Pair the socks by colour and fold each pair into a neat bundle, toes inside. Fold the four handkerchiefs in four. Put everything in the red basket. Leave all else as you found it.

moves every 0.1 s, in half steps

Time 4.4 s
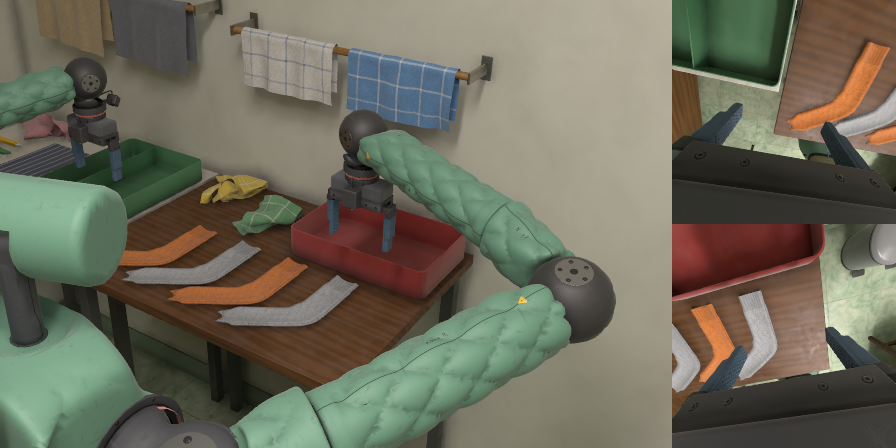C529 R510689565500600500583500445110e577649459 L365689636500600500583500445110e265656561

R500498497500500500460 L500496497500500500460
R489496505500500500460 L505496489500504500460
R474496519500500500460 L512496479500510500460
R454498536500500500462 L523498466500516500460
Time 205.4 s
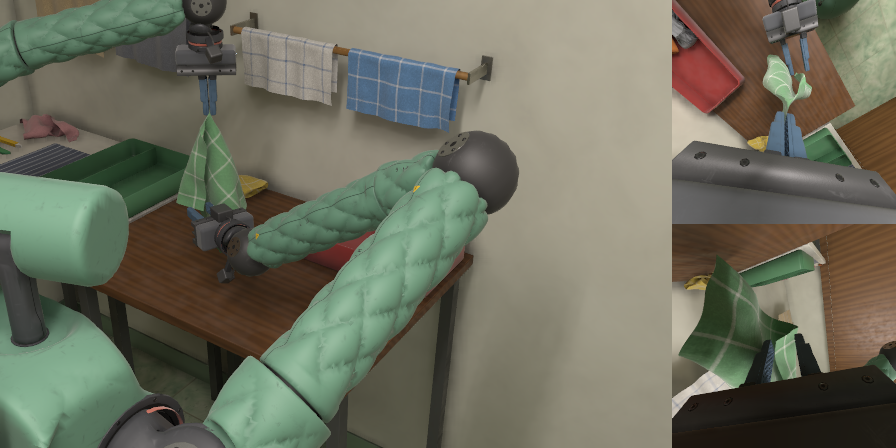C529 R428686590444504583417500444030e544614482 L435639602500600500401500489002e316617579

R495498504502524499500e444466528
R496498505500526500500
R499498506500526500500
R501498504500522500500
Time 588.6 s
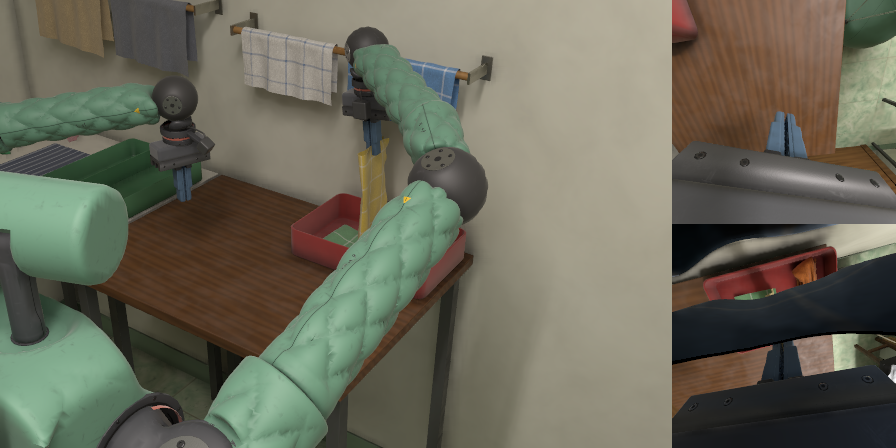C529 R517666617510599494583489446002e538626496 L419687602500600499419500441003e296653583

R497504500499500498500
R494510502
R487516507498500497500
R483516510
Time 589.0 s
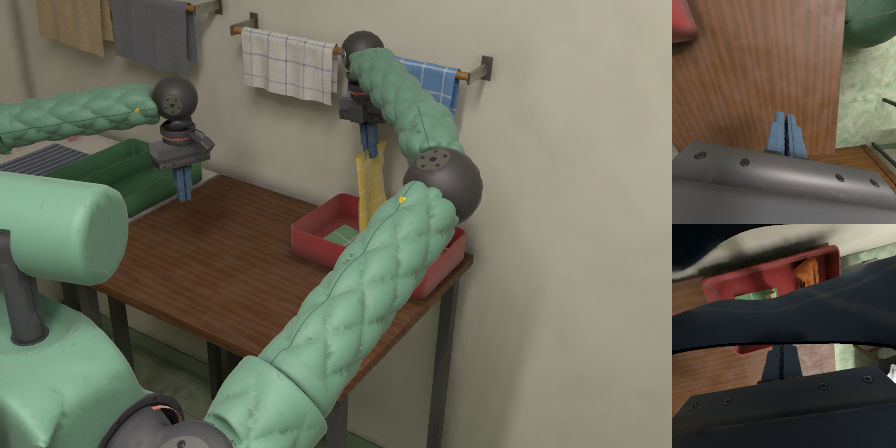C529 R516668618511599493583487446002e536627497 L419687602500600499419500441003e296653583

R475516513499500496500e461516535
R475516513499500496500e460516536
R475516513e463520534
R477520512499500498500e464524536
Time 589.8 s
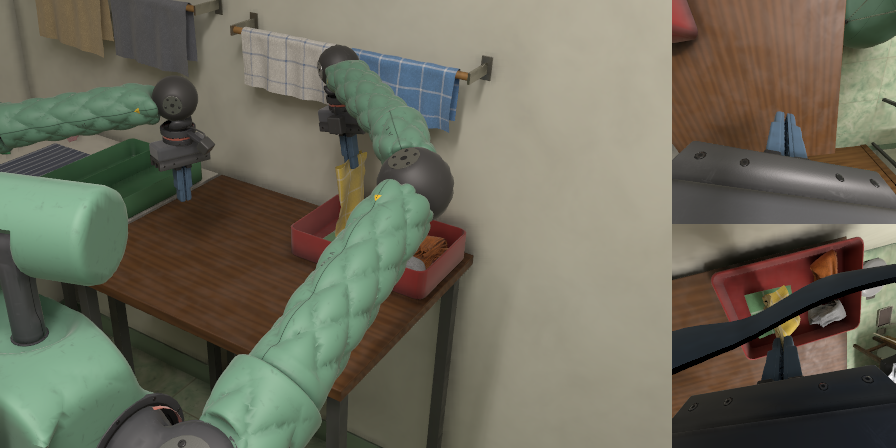C529 R506678625515598491582482446002e527630505 L419687602500600499419500441003e296653583

R480524510
R478524511
R478522511501500502500
R478522511502500503500
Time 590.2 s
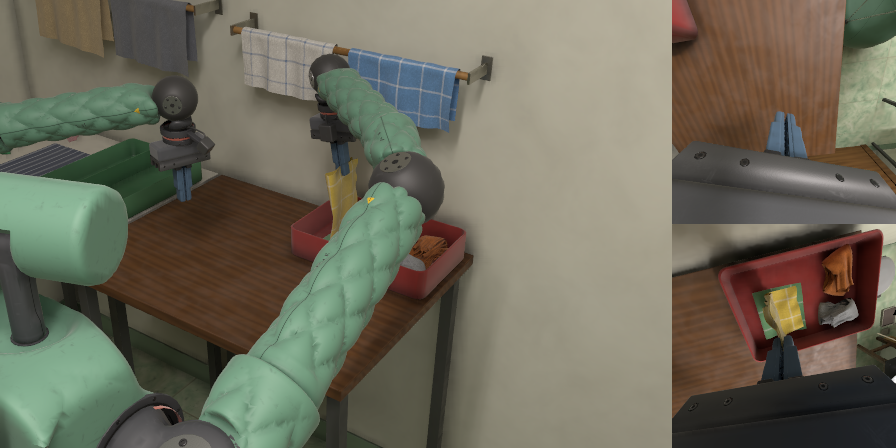C529 R502683627515599491582483446002e524633508 L419687602500600499419500441003e296653583

R480524510
R480524510502500503500
R478524511504500505500
R478524511504500505500
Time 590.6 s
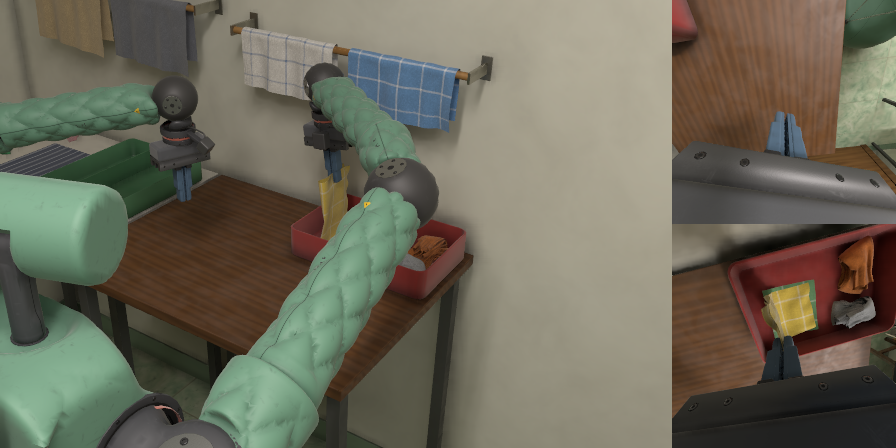C529 R497689631511599493583487446002e523637510 L419687602500600499419500441003e296653583

R478524511504500505500
R477526512505500506500
R479524512505500506500
R481524511505500506500
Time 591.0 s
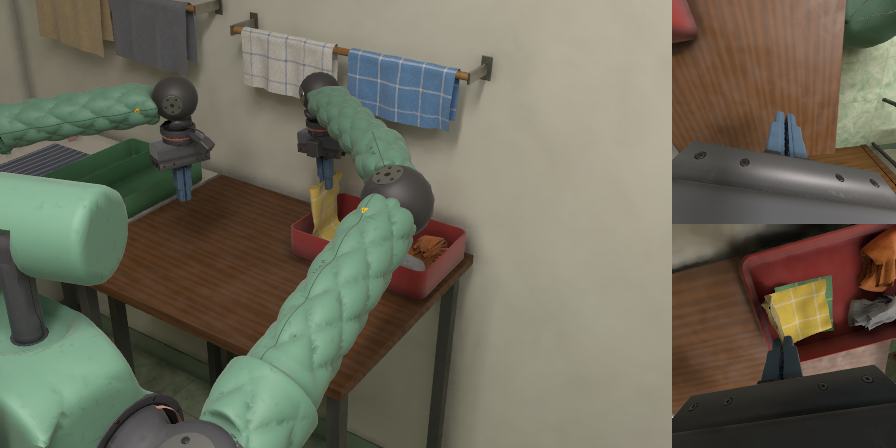C529 R492695634507600495583491445002e522641513 L419687602500600499419500441003e296653583

R483518507
R488514504502500503500
hold
hold
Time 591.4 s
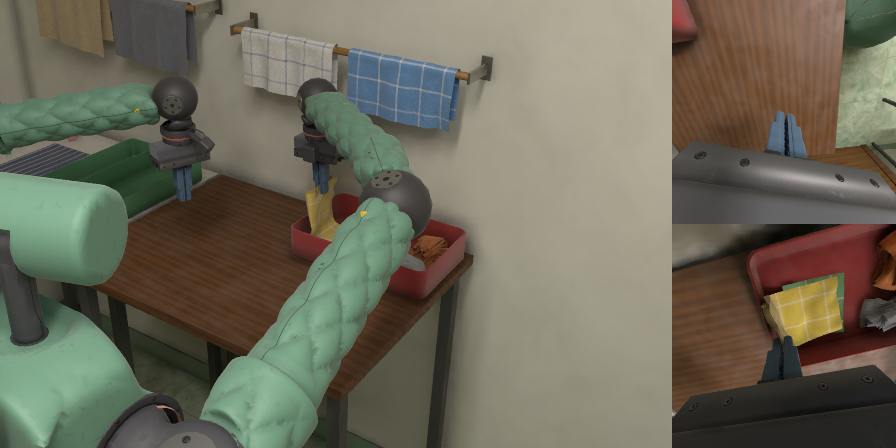C529 R490698635505600497583494445002e521643514 L419687602500600499419500441003e296653583

hold
hold
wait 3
R505500494502498503500
R510504490504498505500
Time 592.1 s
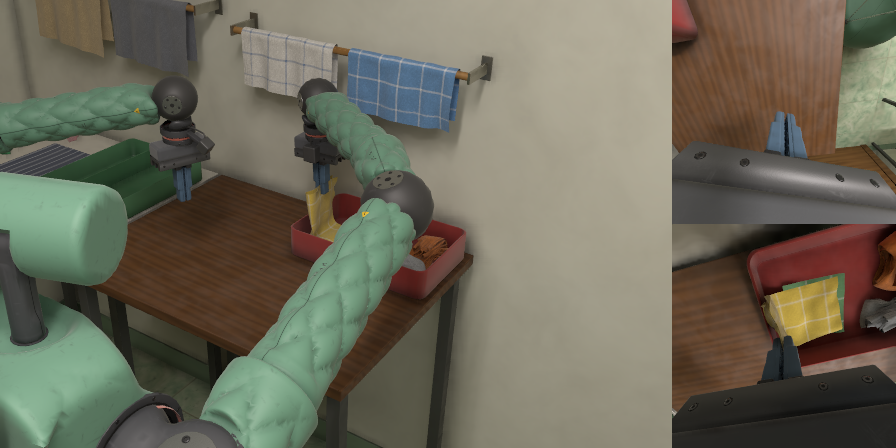C529 R491698635504600498584495446002e522643513 L419687602500600499419500441003e296653583

R518508484506498508500
R522508482507498510500
R524510482508498511500
R523512484507498513500
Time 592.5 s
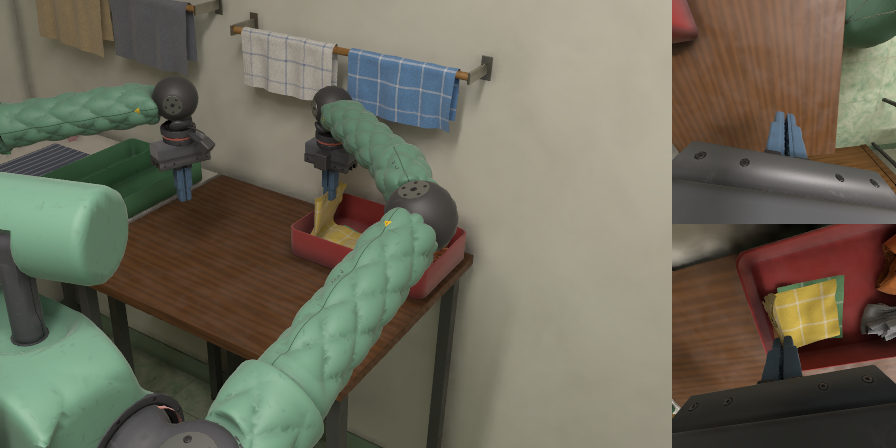C529 R494700632499600502585502447002e531645509 L419687601500600499419500441003e296653583

R523514484505498511500
R523512481507498510500
R523510481507500510500
R526512481505500511500e527524486
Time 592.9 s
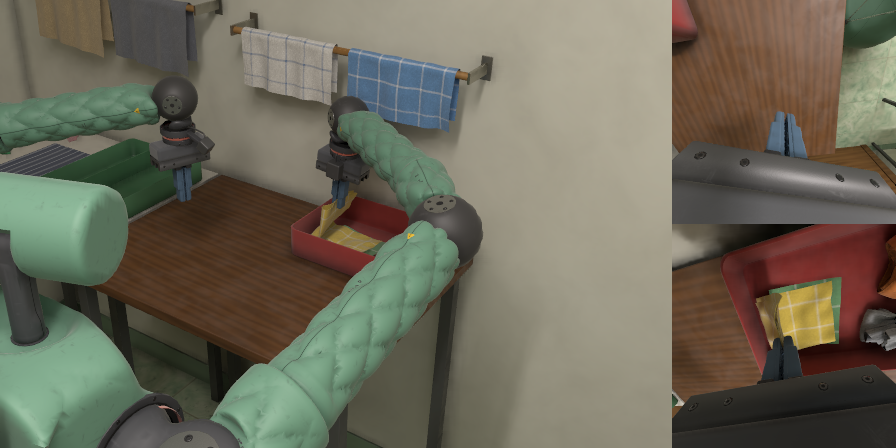C529 R500704629490599507584512448002e540649503 L419687602500600499419500441003e296653583

R523514484505498511500
R523514484507498510500
R521516485507498510500
R521516485505498511500
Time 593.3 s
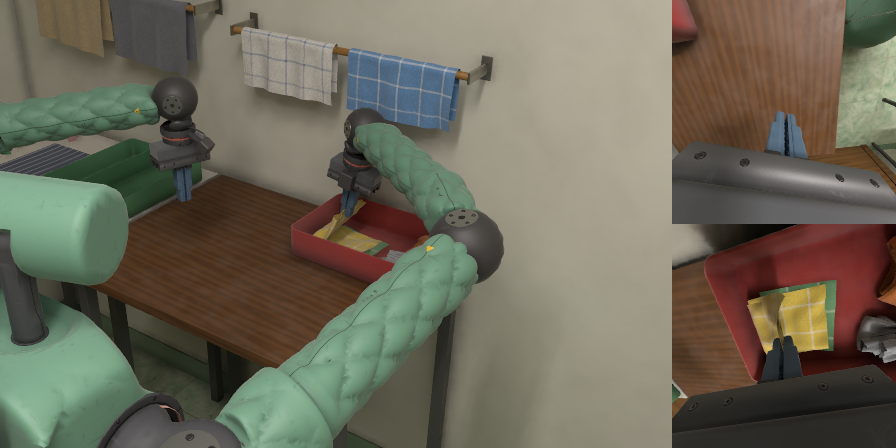C529 R504708626483598511584520450002e547652498 L419687602500600499419500441003e296653583

R519518486504498509500
R519520486505498506500
R519520486505500506500
R519520486506500508500
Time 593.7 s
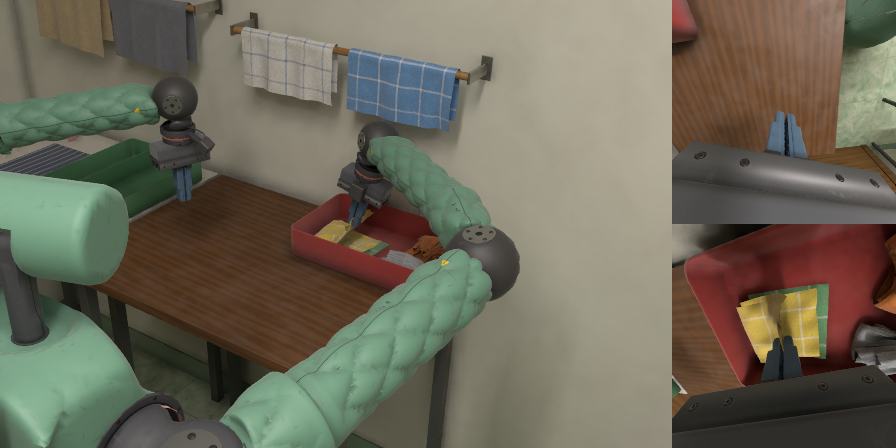C529 R508712624478597514583526451002e553657494 L419687602500600499419500441003e296653583

R517522485504498509500
R518522487503498508500
R516522488504500505500
R515522487504500505500
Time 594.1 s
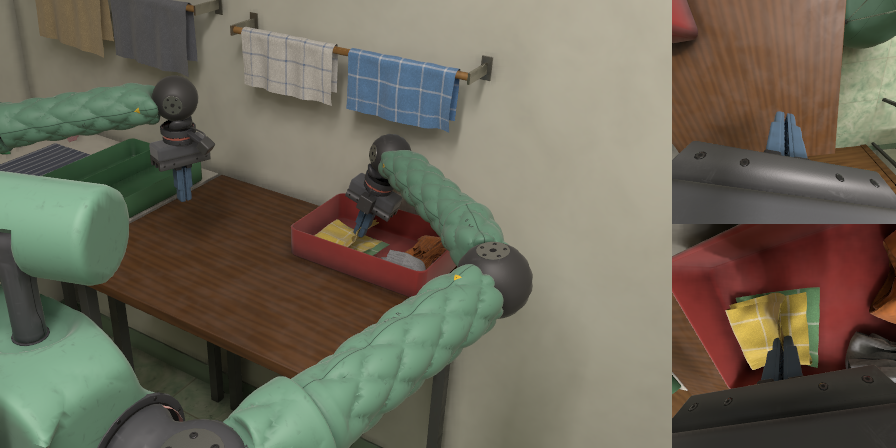C529 R512718622473595516582531452002e558662490 L419687602500600499419500441003e296653583

R513518488
R509512491502500503500
R504504495
hold
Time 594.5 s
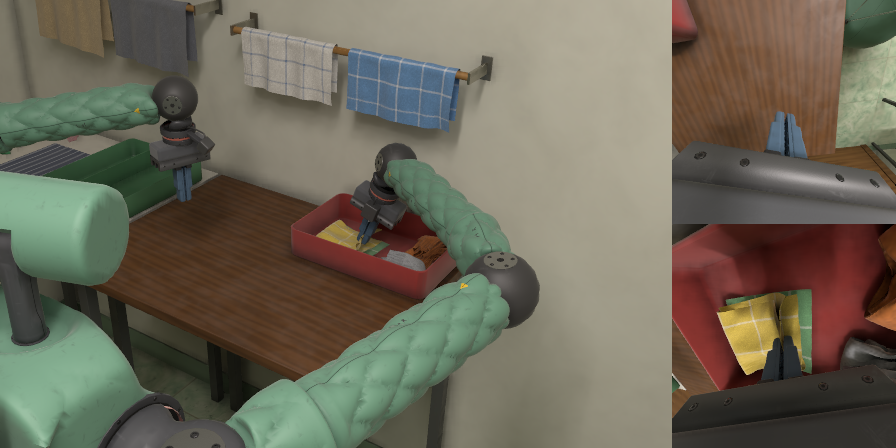C529 R513721621471594517582533453002e560665488 L419687602500600499419500441003e296653583

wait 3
R500498497500500500524
hold
R500496497
hold
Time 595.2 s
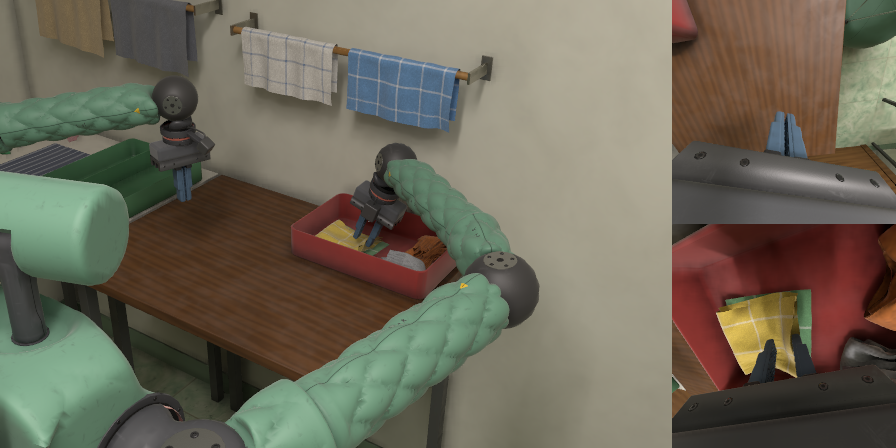C529 R513721621471594517582533453026e560665488 L419687602500600499419500441003e296653583

hold
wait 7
R505496494
R512496489
R521494485
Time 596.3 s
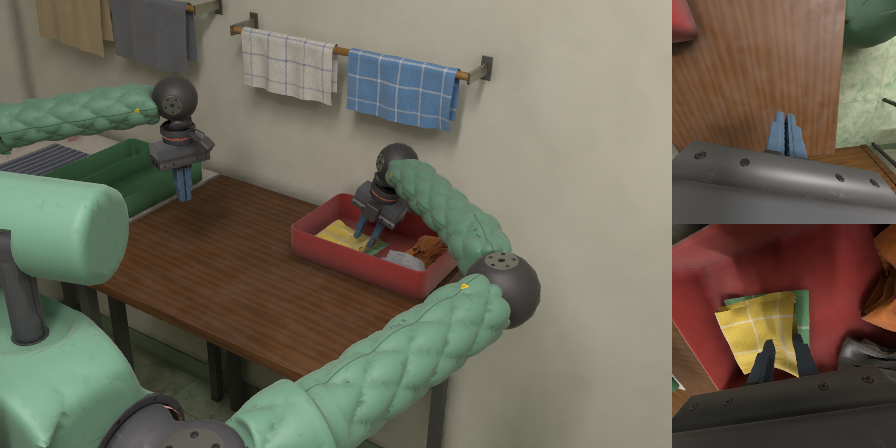C529 R514721620472594517582533453026e561665487 L419687602500600499419500441003e296653583

R524492482
R526488481
R522482482
R520476483
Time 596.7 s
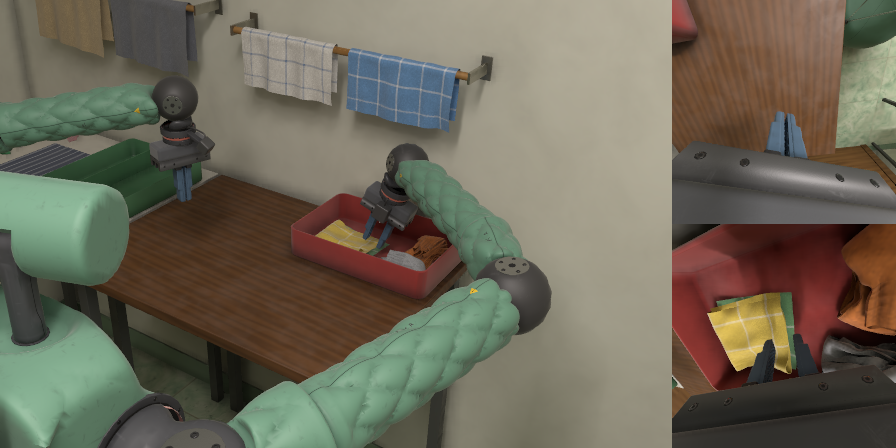C529 R519719617471594517582533453026e564664483 L419687601500600499419500441003e296653583

R515472487e496492505
R510472490499502498500
R503472493496502495500
R500474493495502494500
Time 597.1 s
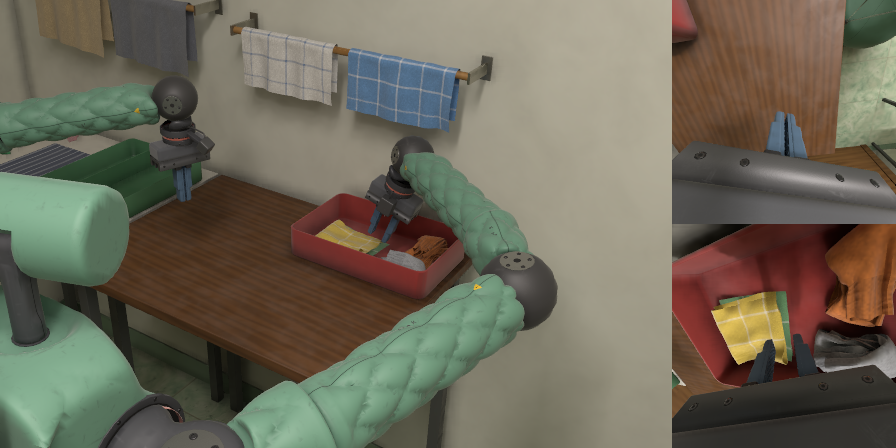C529 R522714615473595516582532452026e565660482 L419687601500600499419500441003e296653583

R500470493497502492500
R500470493498502494500
R497468490496502495500
R496468488496504495500
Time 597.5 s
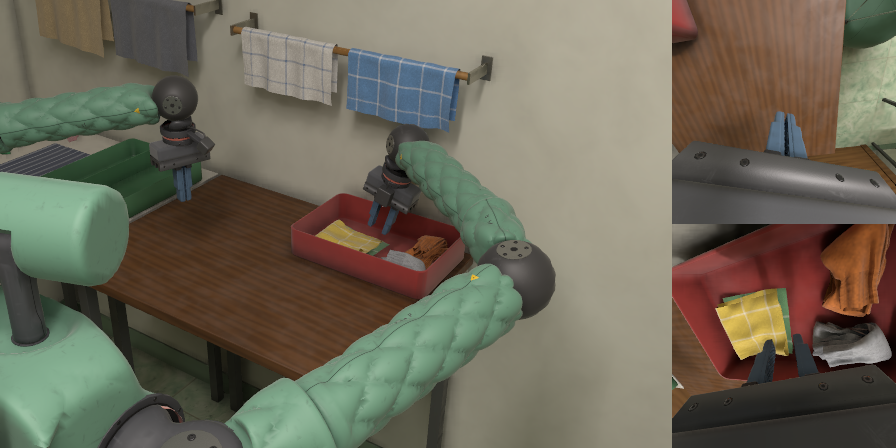C529 R521708614477596514582527450026e563656482 L419687601500600499419500441003e296653583

R496464488495504494500
R495464486495502494500
R495464486498502494500
R496470488499502496500
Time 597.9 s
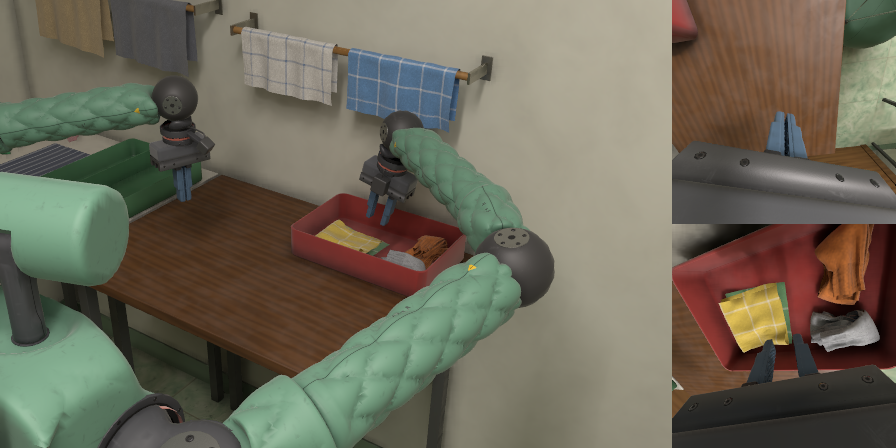C529 R520702612482598512582522447026e562650482 L419687602500600499419500441003e296653583

R499476491498502497500
R500486493
hold
hold
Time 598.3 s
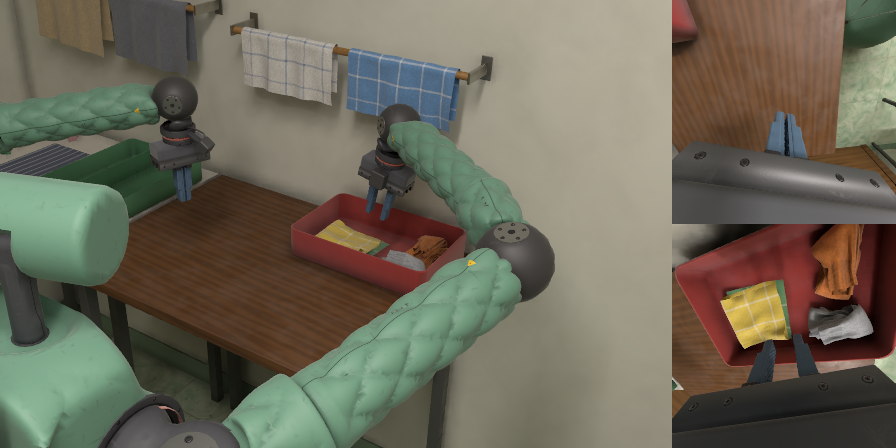C529 R520699611484598511582520446026e562648481 L419687602500600499419500441003e296653583

hold
hold
R496498501499506498539
R489498505499514498500
R483498510499522498500e476494528
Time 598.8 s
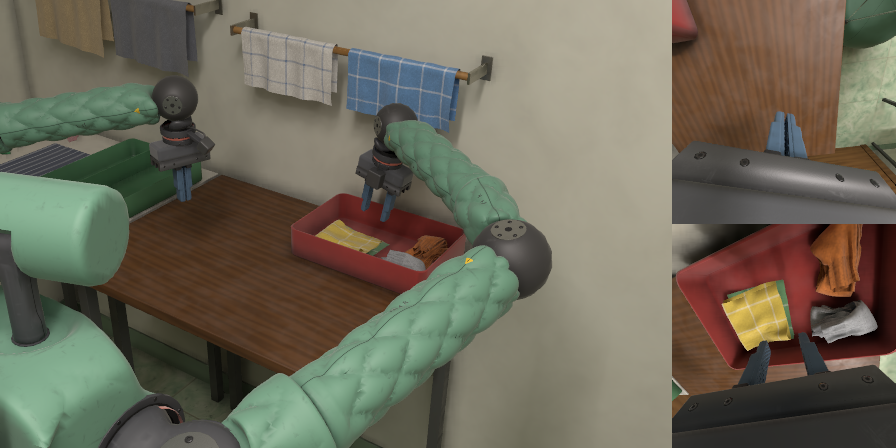C529 R518699612485598511579519441051e561648482 L419687602500600499419500441003e296653583

R481496514498528497500
R476496515496532498500
R478498514496532498500
R479500512496532498500
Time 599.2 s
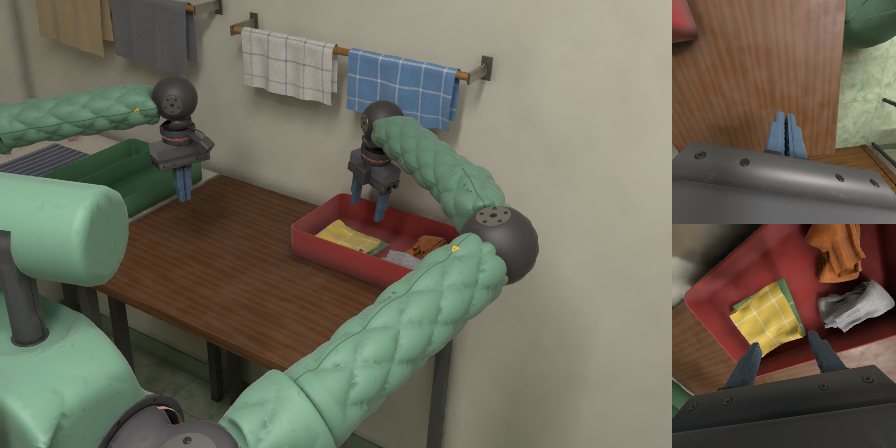C529 R514699615489599512564516425065e557644486 L419687602500600499419500441003e296653583

R478500514496532495500
R478498514498532497500
R478498514498532497500
R479500512496532498500
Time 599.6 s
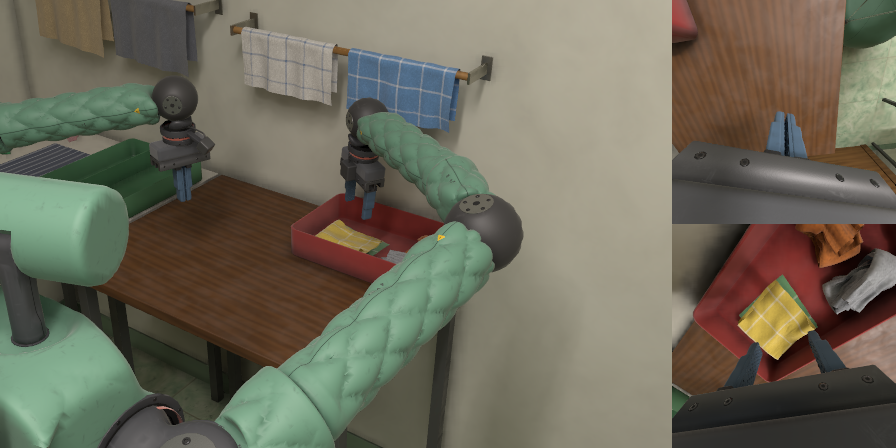C529 R509700619494599511545512412065e552642490 L419687602500600499419500441003e296653583

R479500512496532498500
R478500514496532498500
R479498512498532497500
R479498512498532497500
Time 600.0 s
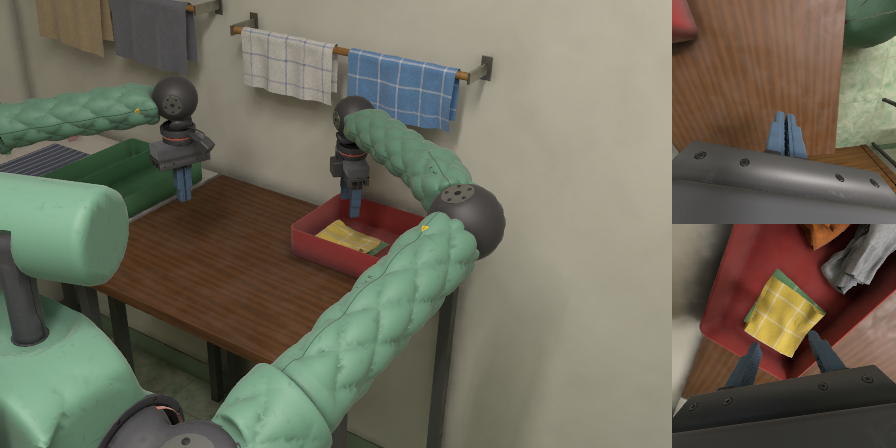C529 R505700622499600509524509403065e546640495 L419687602500600499419500441003e296653583

R479500512496532498500e457500536
R478502514496532501500
R476502515497532500500
R476506515497532500500
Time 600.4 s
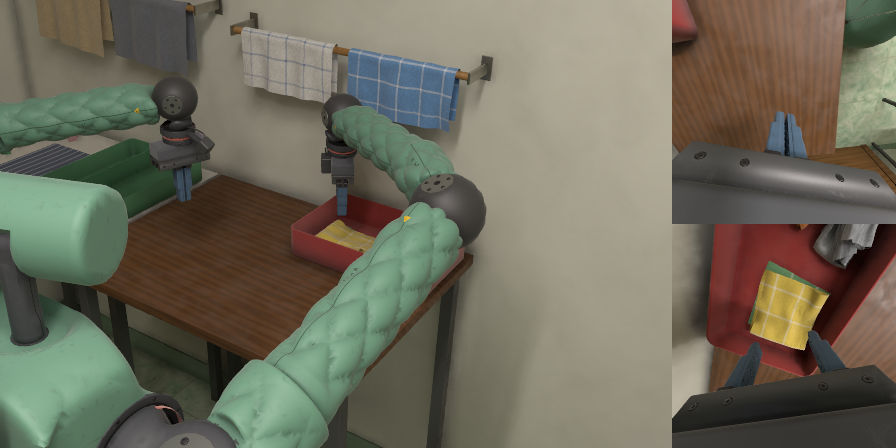C529 R500701626501600506500506400065e539638500 L419687602500600499419500441003e296653583

R475506516497532500500
R476508515497532502500
R476510515497532502500
R479512512497532500500
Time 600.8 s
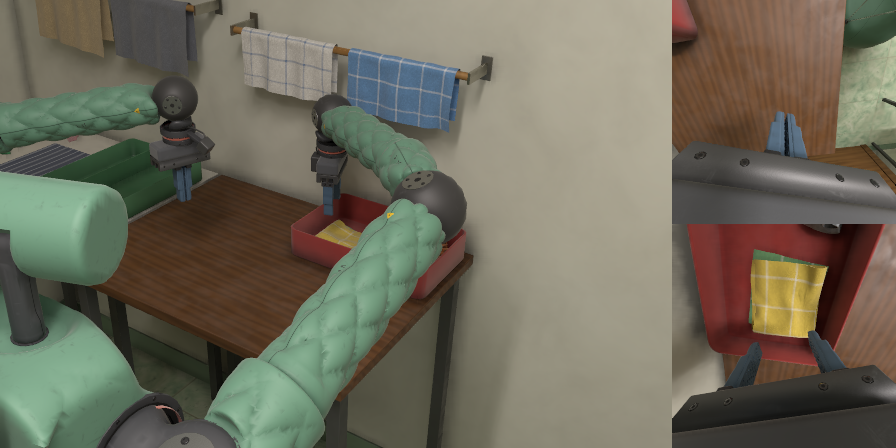C529 R495704629501600503477503403065e533639505 L419687602500600499419500441003e296653583

R481512511497530500500
R484516509497532500500
R486520508498532501500
R490530503498524501500
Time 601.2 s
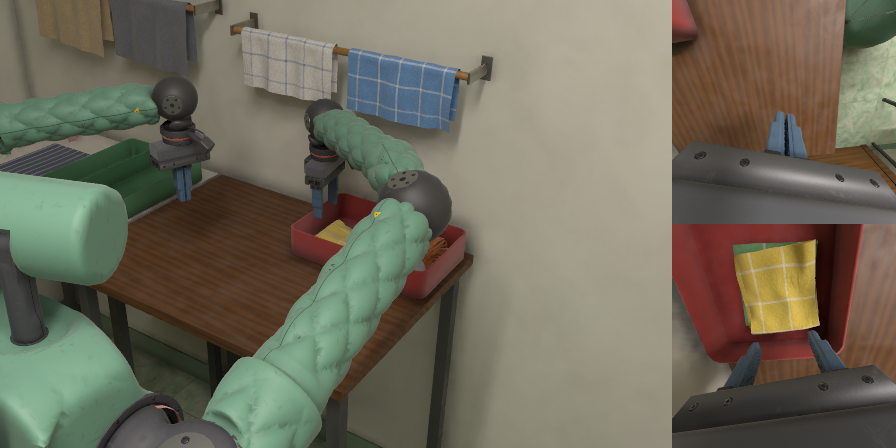C529 R492708632501600501456501410065e528641509 L419687602500600499419500441003e296653583

R494538502498518501500
R496544501
R497540500
R499526496
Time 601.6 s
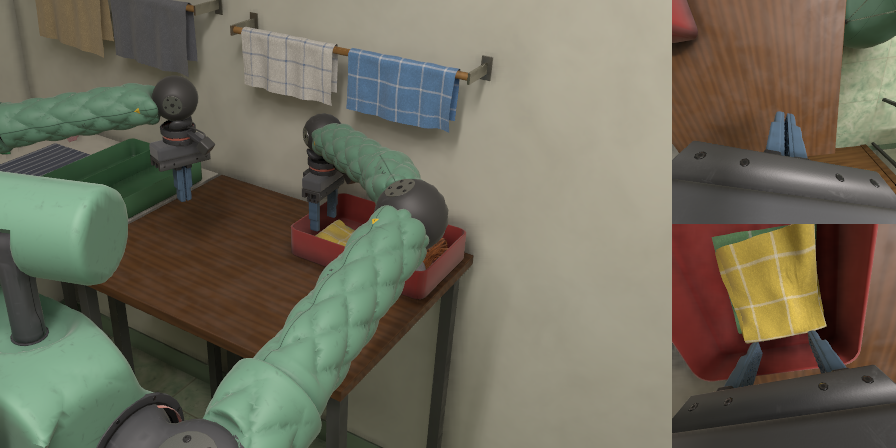C529 R491717632501600500451500413065e527646511 L419687602500600499419500441003e296653583

hold
hold
hold
hold
R500500497
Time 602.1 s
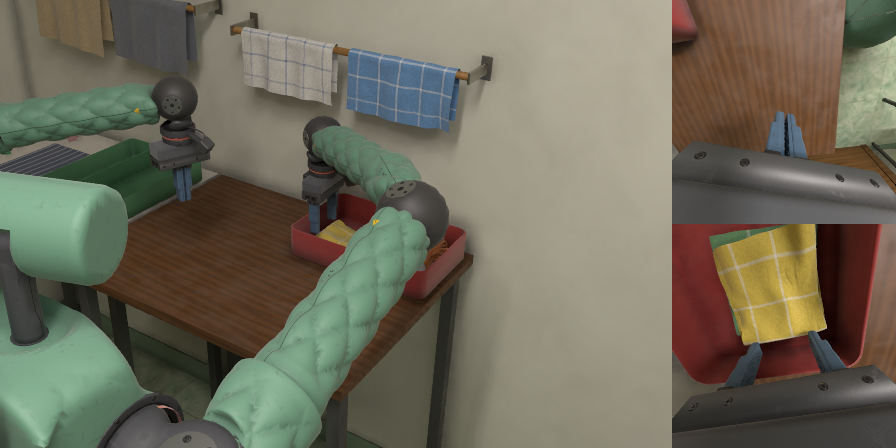C529 R491718632501600500452500413065e528646511 L419687601500600499419500441003e296653583

R500502497
R500504497
R500506497e482514516
R500508497
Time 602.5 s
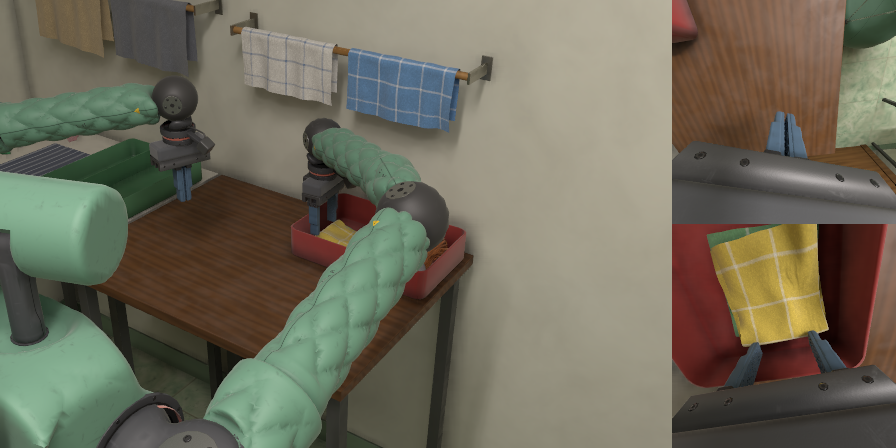C529 R491719632501600500452500413065e527647511 L419687602500600499419500441003e296653583

R500508497
R500510497
R502508496
R500508497
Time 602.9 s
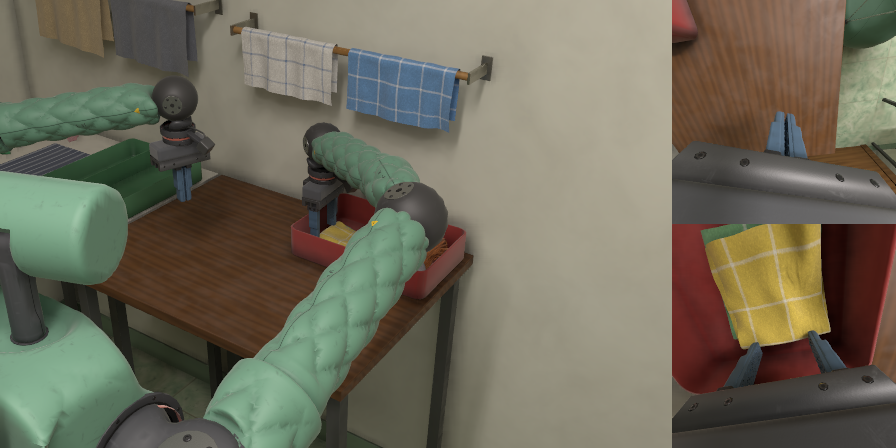C529 R491722632501600500452500413065e527647511 L419687602500600499419500441003e296653583

R500508497
R500508497
R502508496
R502508496
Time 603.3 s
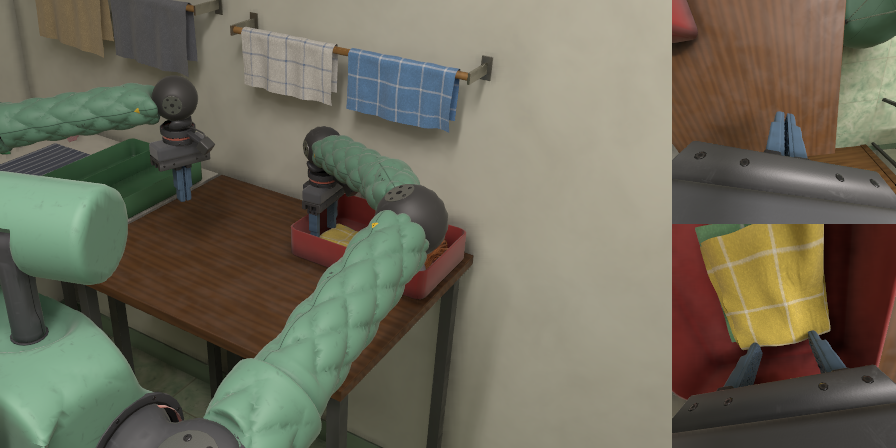C529 R491724632501600500451500413065e528648511 L419687602500600499419500441003e296653583

R500510497
R500496497
hold
hold
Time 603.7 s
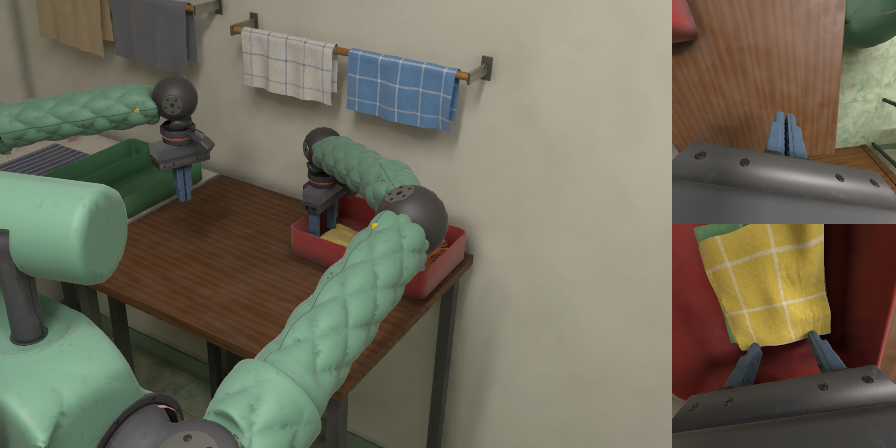C529 R491724632501600500451500413065e528649511 L419687602500600499419500441003e296653583

hold
hold
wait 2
R503486498
R504474499
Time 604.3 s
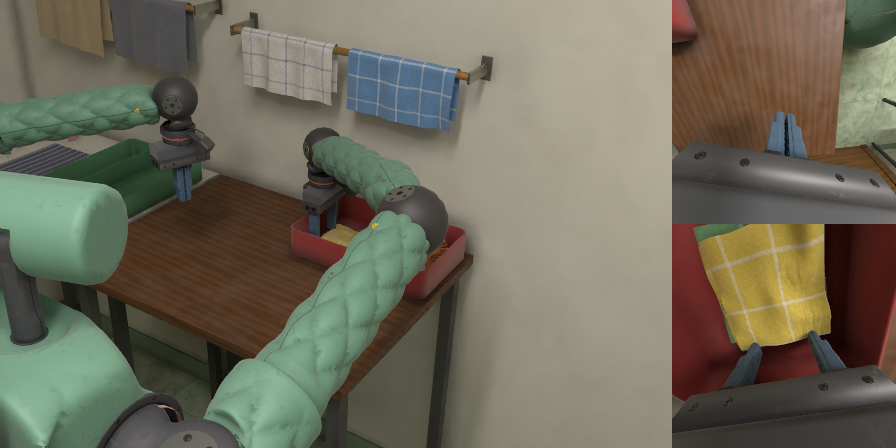C529 R491724632501600500452500413065e528649511 L419687602500600499419500441003e296653583

R504456499
R502446496502502499500
R499440496506502495500
R496442495511502495500
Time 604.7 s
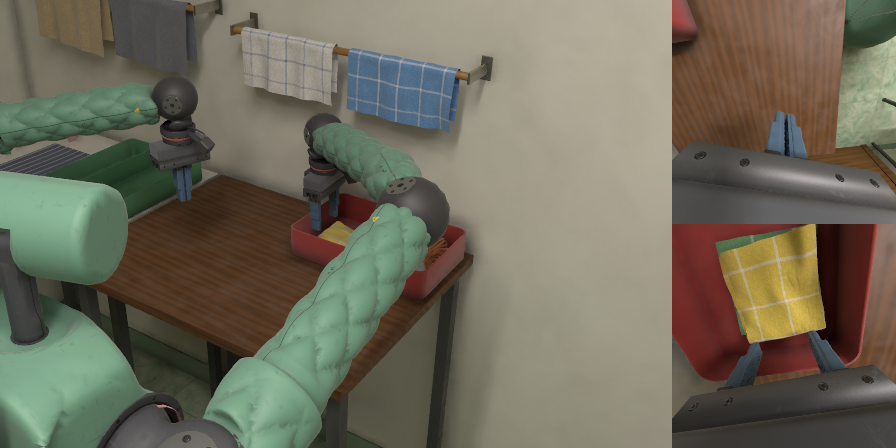C529 R492715632502600501451502413065e528643510 L419687602500600499419500441003e296653583

R491440494513502493500
R487444489511502495500
R481444487511502495500
R479446485513502493500
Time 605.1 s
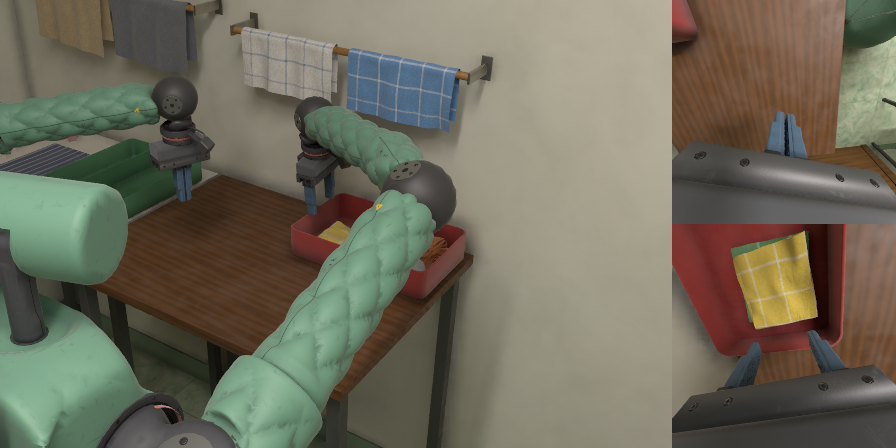C529 R489703631507599510450512414065e529635506 L419687602500600499419500441003e296653583

R481456487510502493500
R485466489506502495500
R490482493
Re487506512
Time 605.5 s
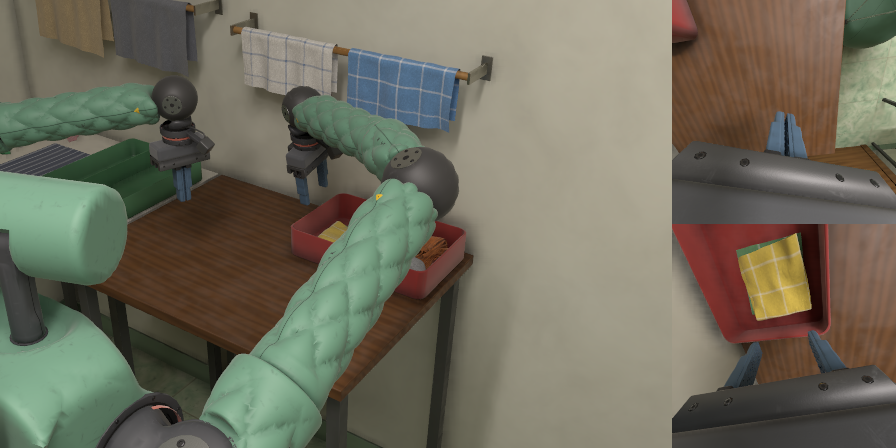C529 R486696629510598515449518416065e529629504 L419687601500600499419500441003e296653583

hold
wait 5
R500496497
hold
hold
